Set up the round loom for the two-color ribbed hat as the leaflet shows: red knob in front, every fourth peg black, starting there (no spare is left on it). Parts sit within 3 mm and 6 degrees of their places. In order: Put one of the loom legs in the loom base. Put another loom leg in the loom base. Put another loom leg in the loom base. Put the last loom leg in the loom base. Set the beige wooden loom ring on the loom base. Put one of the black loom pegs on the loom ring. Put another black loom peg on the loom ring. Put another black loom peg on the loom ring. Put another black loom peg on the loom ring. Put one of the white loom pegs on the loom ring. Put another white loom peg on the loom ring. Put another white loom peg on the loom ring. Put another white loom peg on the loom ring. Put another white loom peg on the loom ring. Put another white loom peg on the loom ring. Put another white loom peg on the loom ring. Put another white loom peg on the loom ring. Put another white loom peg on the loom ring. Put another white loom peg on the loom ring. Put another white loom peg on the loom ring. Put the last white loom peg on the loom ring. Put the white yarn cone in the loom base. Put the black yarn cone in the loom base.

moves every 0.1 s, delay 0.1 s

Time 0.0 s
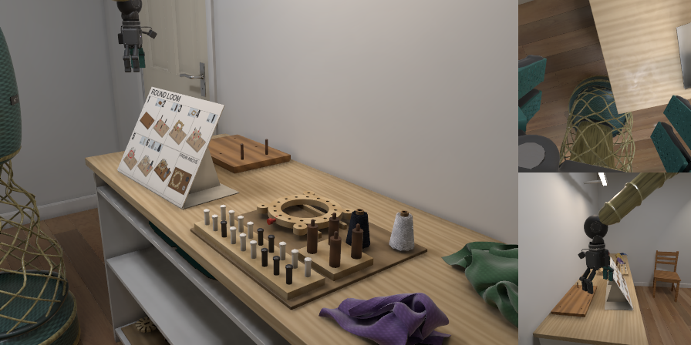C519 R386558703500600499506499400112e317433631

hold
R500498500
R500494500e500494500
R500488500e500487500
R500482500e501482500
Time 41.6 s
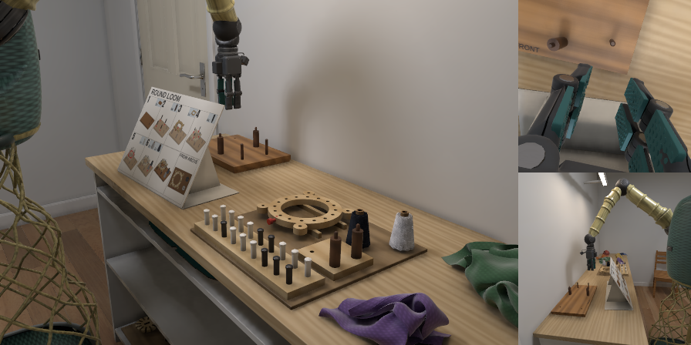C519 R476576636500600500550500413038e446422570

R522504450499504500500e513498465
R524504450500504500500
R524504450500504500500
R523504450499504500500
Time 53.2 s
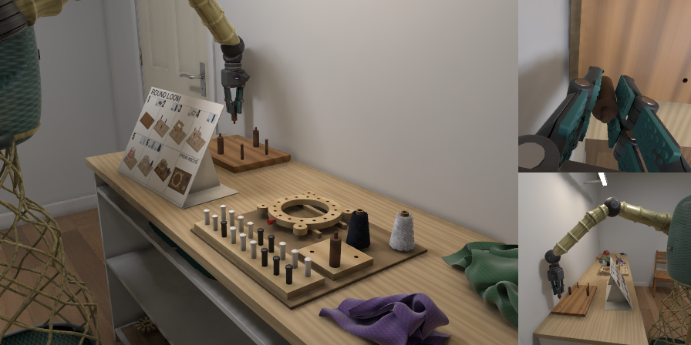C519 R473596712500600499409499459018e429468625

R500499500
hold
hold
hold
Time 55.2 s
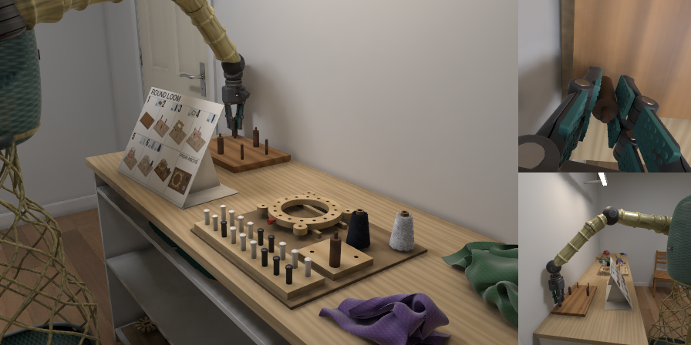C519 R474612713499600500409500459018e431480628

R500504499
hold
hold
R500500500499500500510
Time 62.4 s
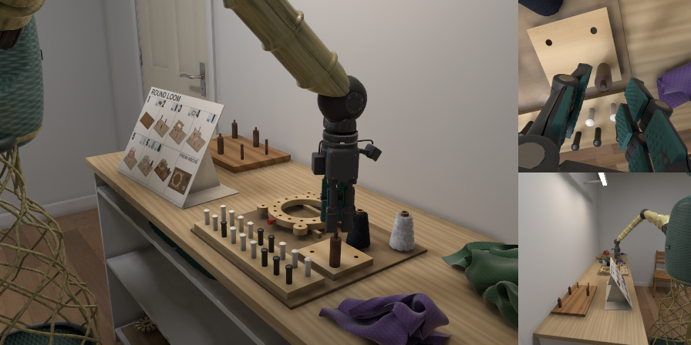C519 R537599466500600500507500400038e447456447

R499499506
hold
hold
R499501502
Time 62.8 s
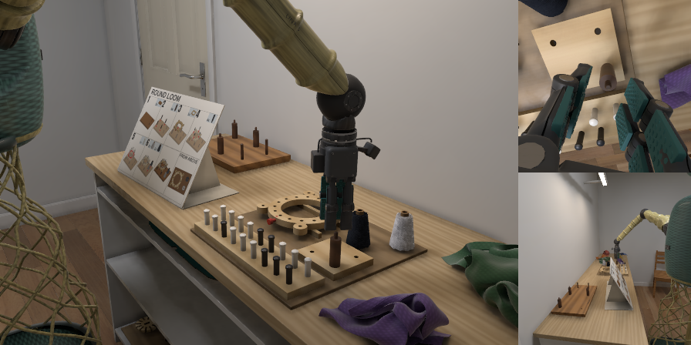C519 R536598467500600500507500400038e448455447

hold
R500505501
R500512501e505535487
R499520501
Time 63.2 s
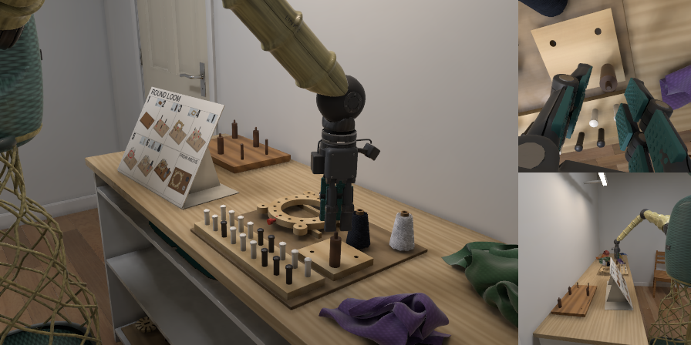C519 R536600467500600500507500400038e448456447

R500525500
R500525499
R500522500
R499515500e504531491
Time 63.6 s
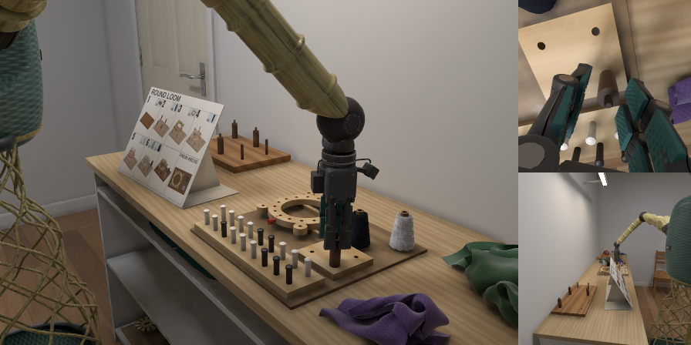C519 R536610467499600500507500400038e451464446

R499506501e501526490
R499501502
hold
hold
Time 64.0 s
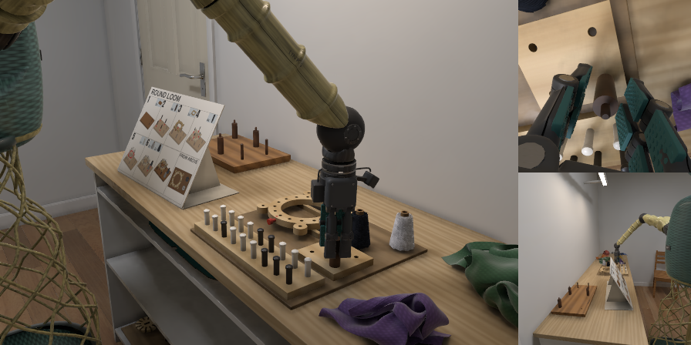C519 R537613466500600500507500400038e452468446

hold
R498499503500500500471
hold
hold
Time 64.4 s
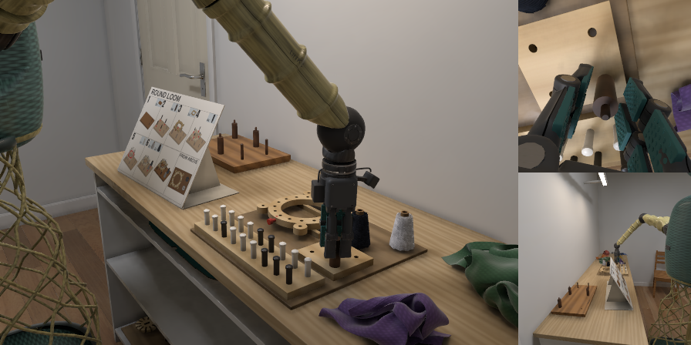C519 R537613466500600500506500400028e452467446

hold
hold
hold
R498496503
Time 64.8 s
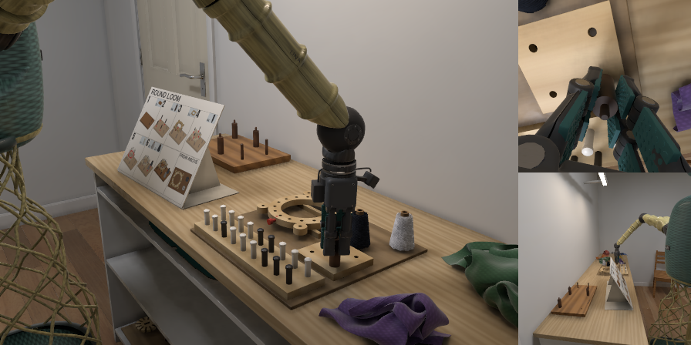C519 R537613466500600500506500400018e452467446

R499490503
R499482504
R499475504
R498466504e493502490
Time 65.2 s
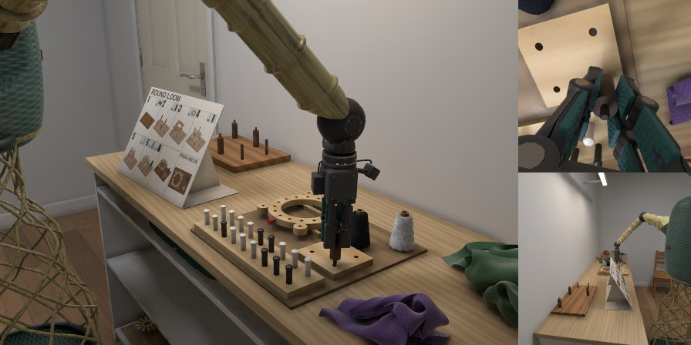C519 R537607466500600500506500400018e450463446

R499455504e490496490
R498448506e494484503
R497445509e499473518
R494449519499498500500e502471526
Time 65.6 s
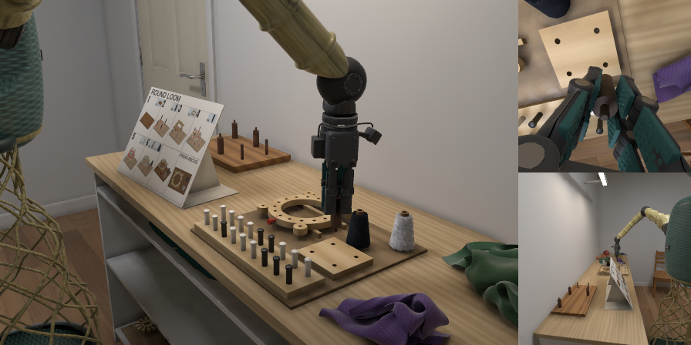C519 R536588466500600500506500400018e445449449

R489457533499497500500e502480521
R483470544500497501500
R480485549500497501500
R480496551500496500500
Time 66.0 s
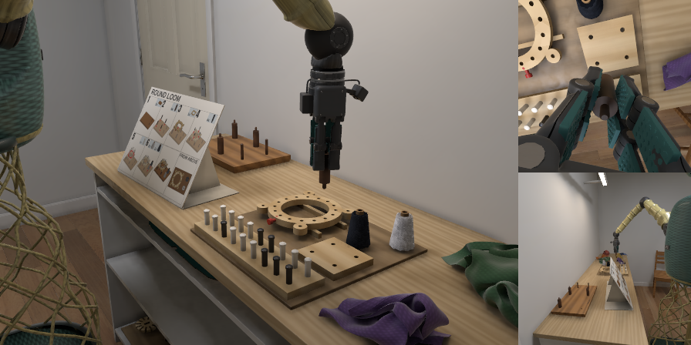C519 R530572480500600500510500400018e442428465

R481502551500496500500e512511505
R481503549501497501500
R481504547501497501500
R482505545501497500500
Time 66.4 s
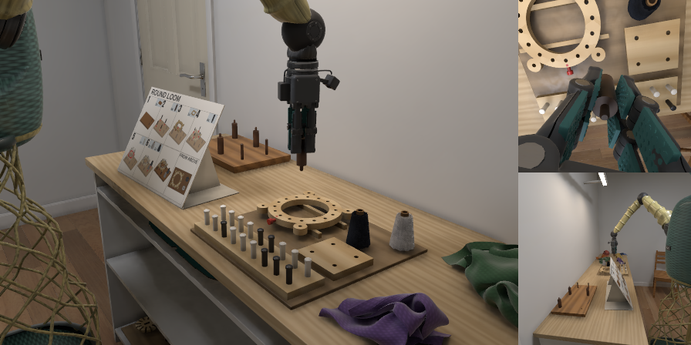C519 R521571504500600499515499401018e444423476

R483505545502497500500e509502515
R483505544502496501500e507499517
R482507542501496501500e506496525
R481504545501497500500
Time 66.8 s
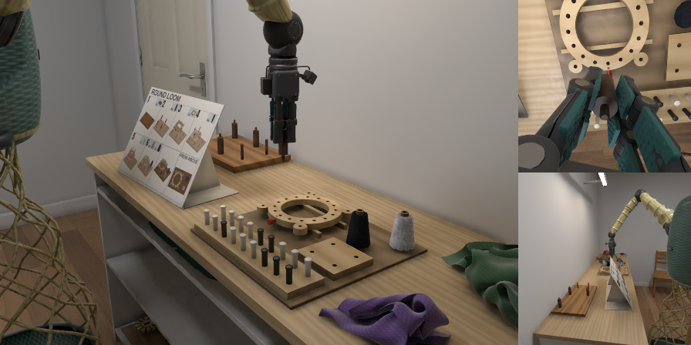C519 R512573526500600499521499402018e448421487

R478500551501497500500
R475498554500497500500
R474498555500497500500
R476499553500496500500e503498531
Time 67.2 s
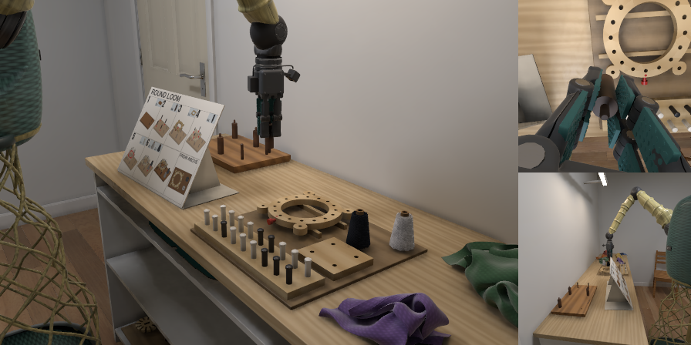C519 R504574547500600499525499403018e449416505

R478500550501496500500e503500528
R480502547501497500500e502499532
R481503545501497501500
R480502548501497501500
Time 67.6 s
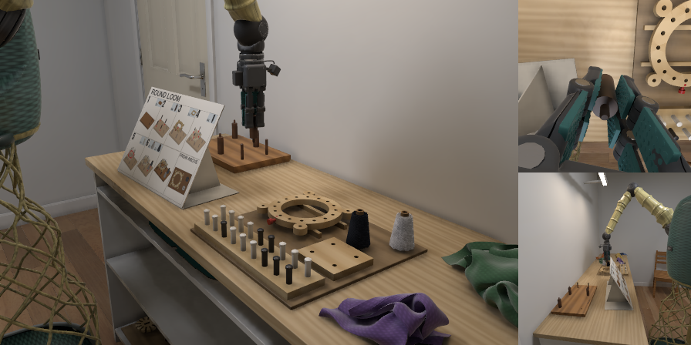C519 R494574570500600499530499405018e450415522

R478499552501497500500
R477499551500496500500
R478500550500496500500e494501538
R479502549501497500500e494503536
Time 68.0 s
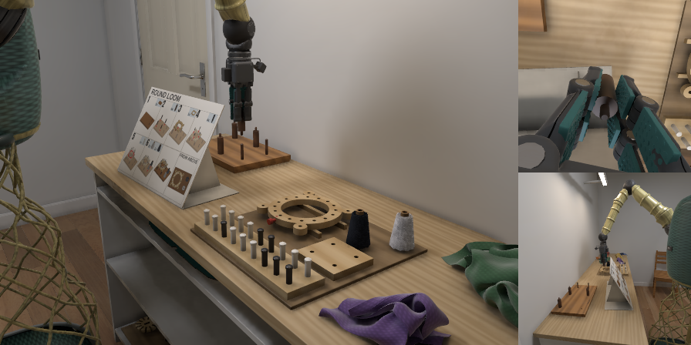C519 R485574592500600499535499406018e449414539

R479502549501497500500e493503535
R479500550500497500500e493504535
R478500551500497500500
R478500550501496500500
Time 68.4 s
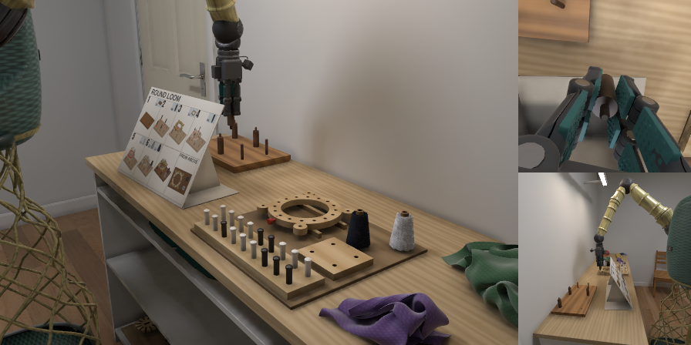C519 R476575614500600499540499408018e445415556

R479501549501496500500
R480501550501497500500
R478501550501497500500e491509531
R478501550500497500500e492510530
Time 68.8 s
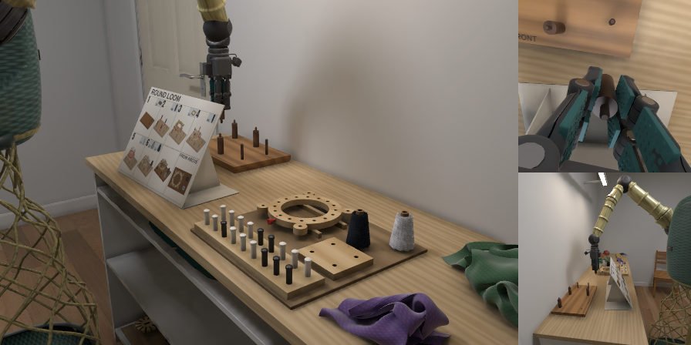C519 R467576636500600500544500410018e441418572

R479501550500497500500
R479501550501496500500
R478501550501496500500
R478501549501497500500
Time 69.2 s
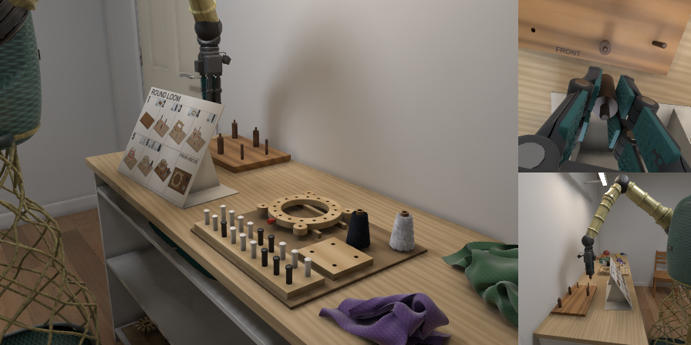C519 R457576658500600499549499413018e436423587

R478502550501497500500
R479505549500497500500e495521526
R480512547500497500500e499527526
R483523542501497500500
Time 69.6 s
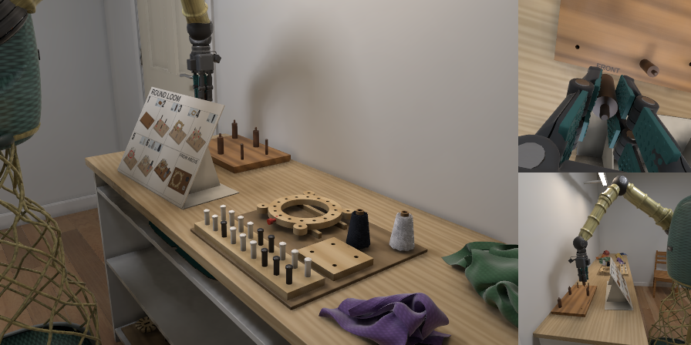C519 R448578680500600499553499415018e432430600

R486534533501497500500
R490538522
R496532511
R499520502
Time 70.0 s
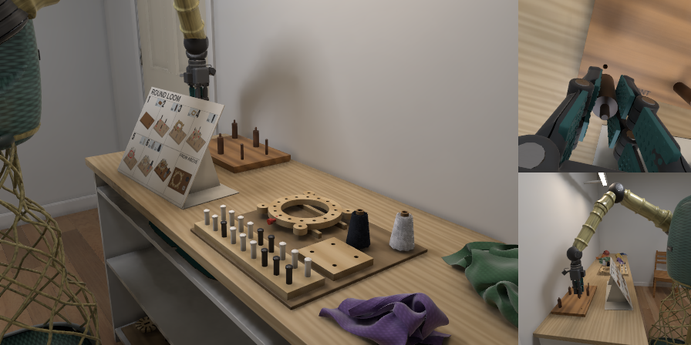C519 R443593693500600499556499417018e430444613

R500508499
hold
R500500499
hold
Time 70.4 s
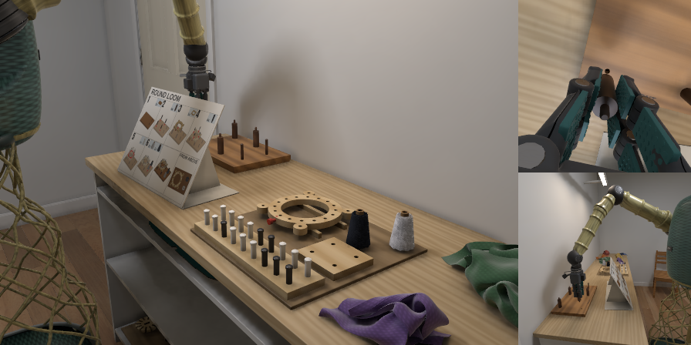C519 R443596693500600500556500417018e430448615

hold
hold
R501500498
R501500497
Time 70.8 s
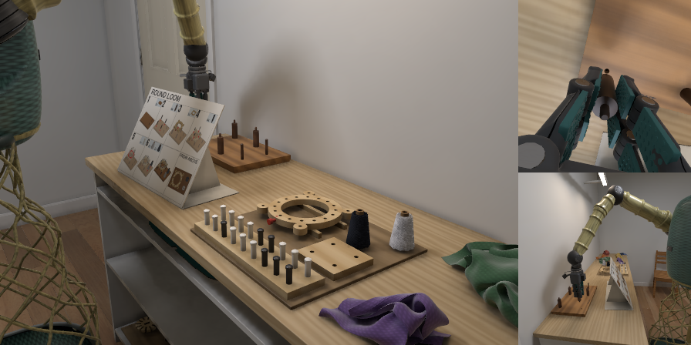C519 R443596693500600500556500417018e430448615

R501500497
hold
hold
hold
R499509499
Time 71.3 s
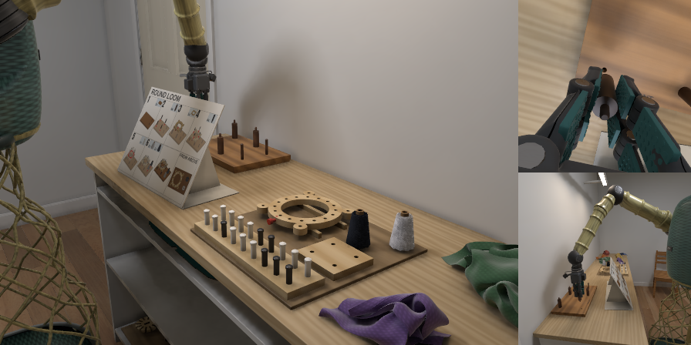C519 R443596692500600500556500417018e430447615

R499518499
R498526499
R498528500e504519507
R499521499
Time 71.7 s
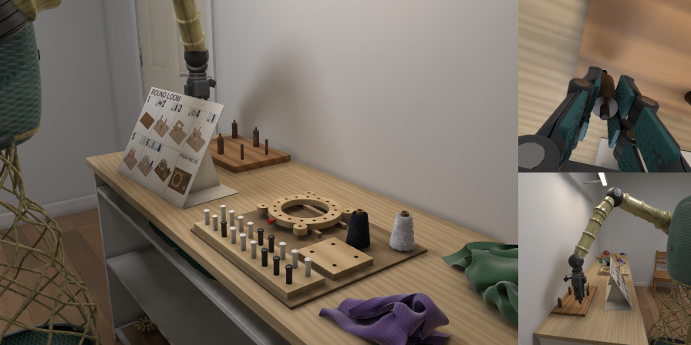C519 R443603692500600500556500417018e431452617

R500514499
R500509500
R499509500
R500508500
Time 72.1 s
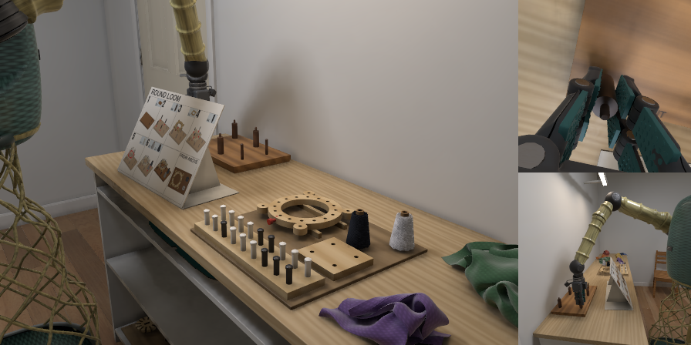C519 R443611692500600500556500417018e432457619

R500507500
hold
hold
R499502500500500500510
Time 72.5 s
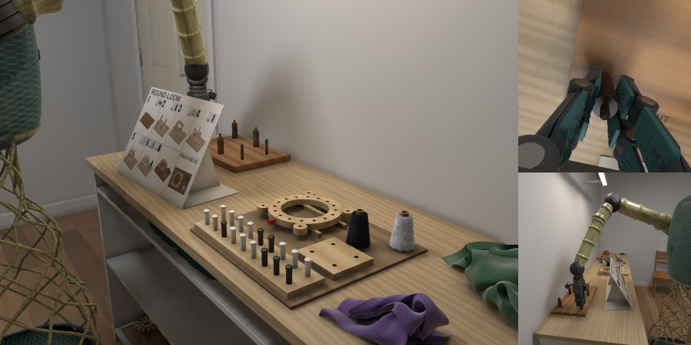C519 R443613692500600500556500417018e432459620

hold
hold
R500499500
R500497500
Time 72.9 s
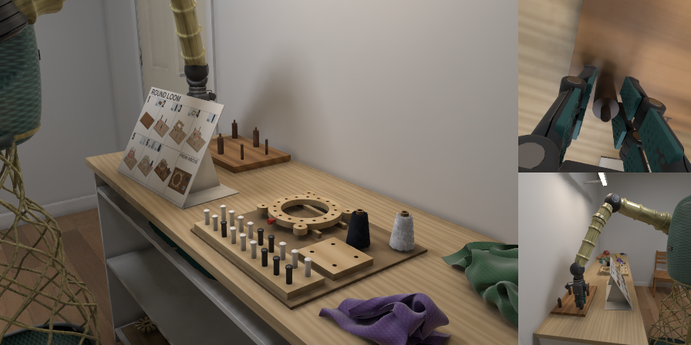C519 R443614692500600500556500417028e432460620

R500490500
R500483500
R500477500
R499475499
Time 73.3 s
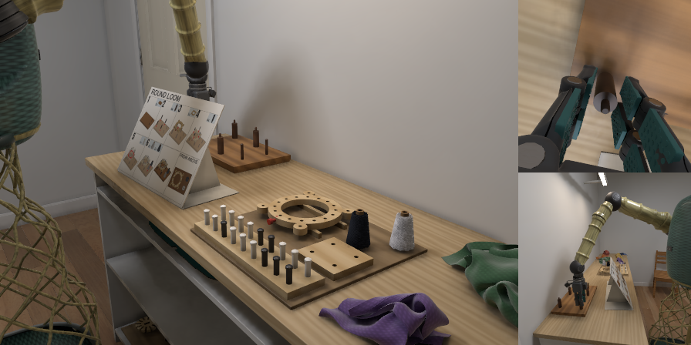C519 R443610692500600500556500417028e431456619

R500472500
R501467499
R504459493e503472480
R507456484
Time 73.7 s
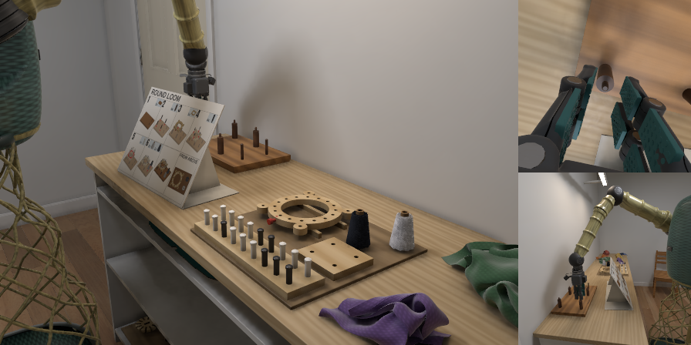C519 R443597691500600500556500417028e430447615

R515463472
R520475461500500501530
R524488455
R525496453499500500500e518486467
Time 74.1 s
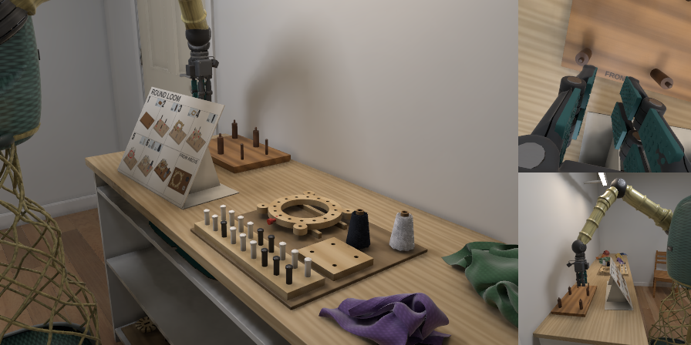C519 R448582680500600501556500417033e433433602

R525499453
R525499453
R525499453
R525499452
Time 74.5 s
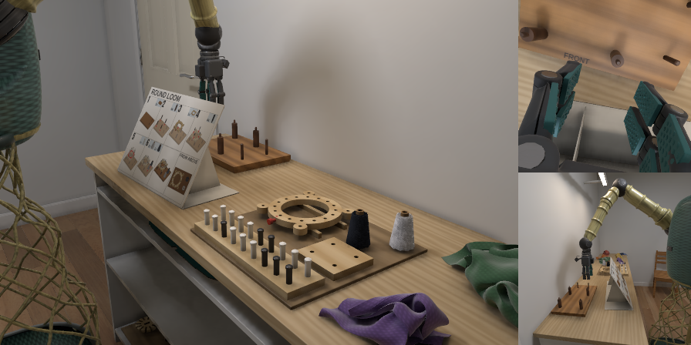C519 R459580659500600500556500417058e440428587

R525500452e517494464
R525499453
R525499453
R524499453
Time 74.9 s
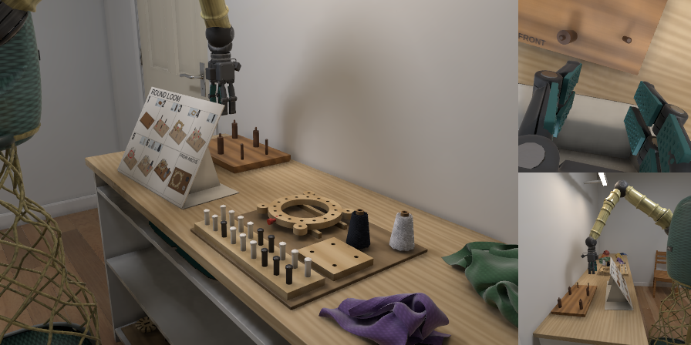C519 R470580638500600500556500417058e447425572

R524499453
R525499453e514498461
R525500452
R525500452
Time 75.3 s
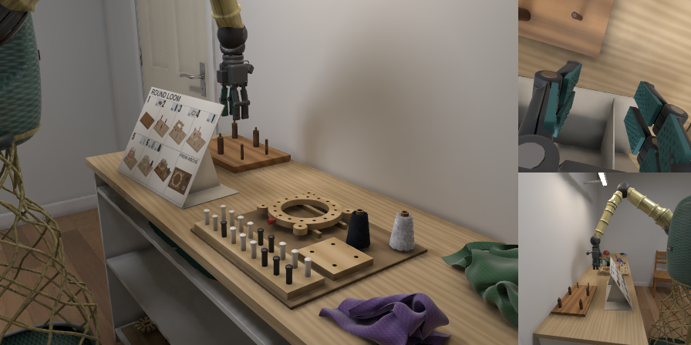C519 R481580617500600500556500417058e452423555

R524499453
R524498454
R524499453e508504457
R525500452e507505456
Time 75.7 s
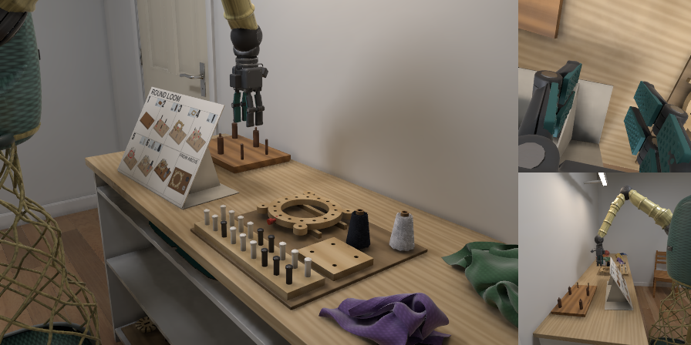C519 R492579596500600500556500417058e456423538

R525500452
R525499453
R525499454
R524501454e503509459
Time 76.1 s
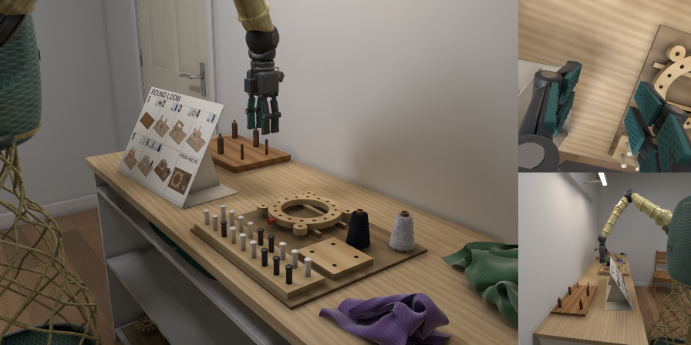C519 R503579575500600500556500417058e458425518

R523507454e505513462
R524515456
R519528464
R514539473
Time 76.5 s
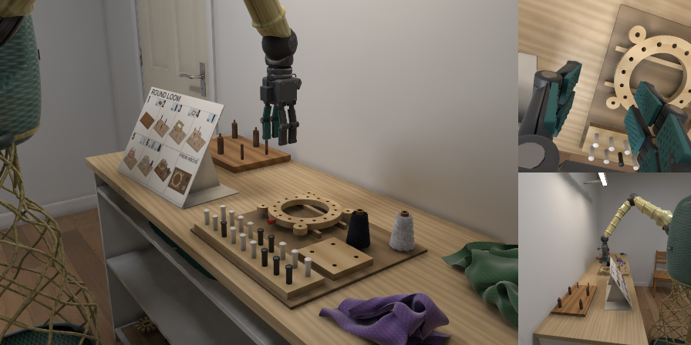C519 R513583554500600500556500417058e460431501

R508546484
R504548493e519532510
R501539498e516528510
R499525500e510517509
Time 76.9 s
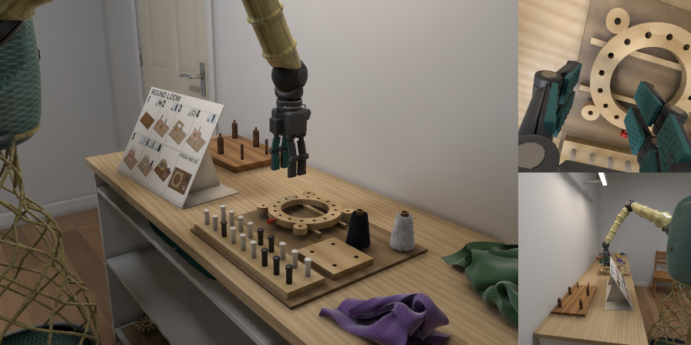C519 R518602546500600500556500417058e468444501

R498511502e505507507
Re501502503
hold
hold
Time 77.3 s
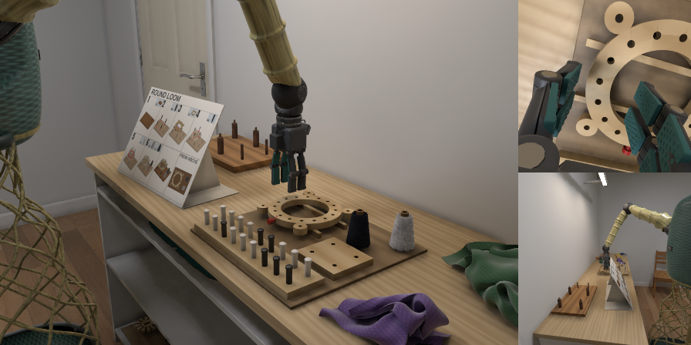C519 R518609546500600500556500417058e471449504

R500500500
hold
hold
R499499501
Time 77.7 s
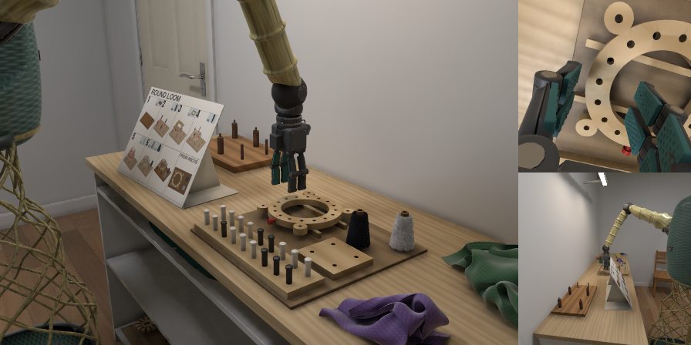C519 R518609546500600500556500417058e471449504

hold
hold
R499508501
R498517501
R498522500
